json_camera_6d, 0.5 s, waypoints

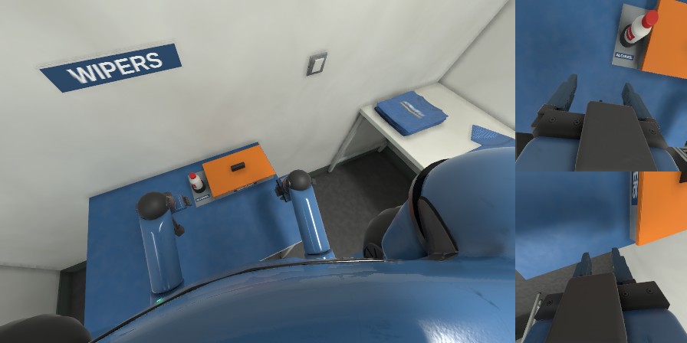R 102 89 817, -13 26 96, -38 -90 20, 40. L -305 135 714, -14 20 97, 92 -34 21, 85. Base. Head -16 58. Camera 853, 0 -53 -85
{"right": {"position": [0.102, 0.089, 0.817], "rotation": [-0.915, 0.343, -0.213, -0.384, -0.903, 0.195], "gripper": 0.040}, "left": {"position": [-0.305, 0.135, 0.714], "rotation": [-0.369, -0.919, 0.136, 0.918, -0.338, 0.207], "gripper": 0.085}, "base": [0.000, 0.000, 0.000], "head": [-0.276, 1.014]}

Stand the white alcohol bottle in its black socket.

{"done": true}
